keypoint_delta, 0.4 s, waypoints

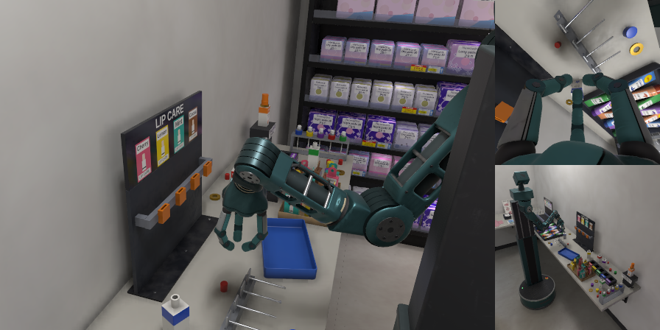R 4 502 718, -9 99 5, 8 6 -100, 20, tips 0 -18 153, 16 9 152, -16 9 152. Base. Camera 708, 2 41 91, 100 -5 0

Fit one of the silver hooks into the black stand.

R484546441494501497508500490t500500500i500500500m500500500 B500500500
